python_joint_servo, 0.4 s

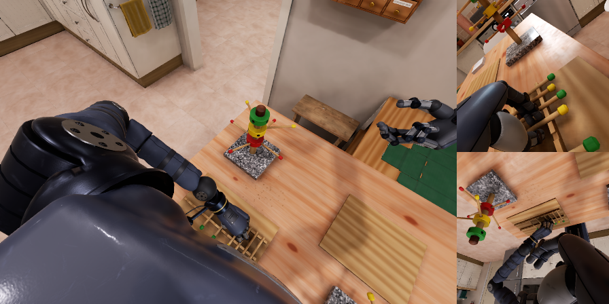R joints 77 30 -72 60 134 -99 112, 549 -65 435, -38 92 7, -32 -6 -94, 42, tips 15 18 125, 24 76 126, 7 75 125, -9 40 66, -21 39 59. L joints 30 53 -99 111 63 -14 -43, 207 87 31, -1 -19 -98, 2 98 -19, 12, tips 15 -33 125, 23 -61 126, 7 -60 126, -10 -40 66, -21 -40 59. Torso joints 807. Base. Head 38 59. Camera 104 42 763, 41 32 -86, 61 -79 0
right.servo_j([1.346, 0.518, -1.252, 1.047, 2.332, -1.721, 1.956])
right.gripper.move(0.042)
right.move_thumb(0.015, 0.018, 0.125)
right.move_index(0.024, 0.076, 0.126)
right.move_middle(0.007, 0.075, 0.125)
right.move_ring(-0.009, 0.040, 0.066)
right.move_little(-0.021, 0.039, 0.059)
left.servo_j([0.524, 0.924, -1.722, 1.936, 1.108, -0.237, -0.743])
left.gripper.move(0.012)
left.move_thumb(0.015, -0.033, 0.125)
left.move_index(0.023, -0.061, 0.126)
left.move_middle(0.007, -0.060, 0.126)
left.move_ring(-0.010, -0.040, 0.066)
left.move_little(-0.021, -0.040, 0.059)
torso.move(0.807)
base.move(0.000, 0.000, 0.000)
head.move(0.660, 1.030)

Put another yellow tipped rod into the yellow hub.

right.move_thumb(0.015, 0.018, 0.124)
left.servo_j([0.540, 0.924, -1.740, 1.934, 1.129, -0.232, -0.763])
left.gripper.move(0.000)
left.move_thumb(0.015, -0.039, 0.124)
left.move_index(0.024, -0.054, 0.125)
left.move_middle(0.007, -0.055, 0.125)
left.move_ring(-0.010, -0.040, 0.065)
